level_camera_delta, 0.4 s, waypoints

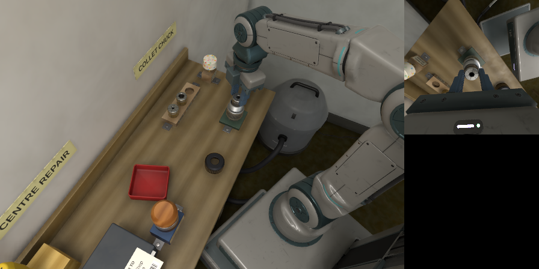R 120 590 496, -1 100 0, 46 0 -89, 33. Camera 695, 3 85 53, 100 -3 0

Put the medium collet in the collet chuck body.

R499510500500500500490
